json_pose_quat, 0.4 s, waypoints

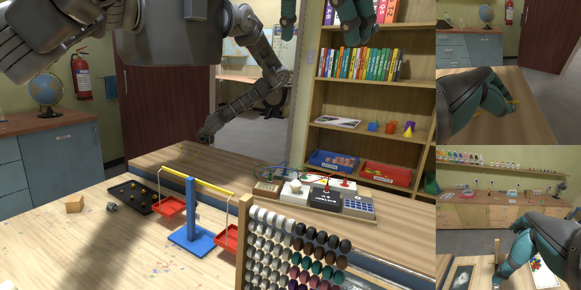R 616 -205 565, 10 44 -89, 98 -19 2, 96, tips 15 -12 123, 21 106 124, 4 106 125, -13 107 122. L -265 377 69, -19 55 -82, 95 31 -1, 1, tips 17 -35 124, 17 -57 126, 6 -45 63, -10 -43 56. Base. Camera 801 -549 539, -69 64 -33, 68 74 2
{"right": {"position": [0.616, -0.205, 0.565], "rotation": [0.141, -0.750, -0.621, -0.182], "gripper": 0.096, "thumb": [0.015, -0.012, 0.123], "index": [0.021, 0.106, 0.124], "middle": [0.004, 0.106, 0.125], "ring": [-0.013, 0.107, 0.122]}, "left": {"position": [-0.265, 0.377, 0.069], "rotation": [0.250, -0.563, -0.769, -0.173], "gripper": 0.001, "thumb": [0.017, -0.035, 0.124], "index": [0.017, -0.057, 0.126], "middle": [0.006, -0.045, 0.063], "ring": [-0.010, -0.043, 0.056]}, "base": [0.000, 0.000, 0.000]}

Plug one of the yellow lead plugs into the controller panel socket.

{"left": {"position": [-0.168, 0.411, 0.081], "rotation": [0.257, -0.537, -0.786, -0.167], "gripper": 0.000, "thumb": [0.017, -0.044, 0.121], "index": [0.017, -0.048, 0.123], "middle": [0.006, -0.045, 0.062]}}
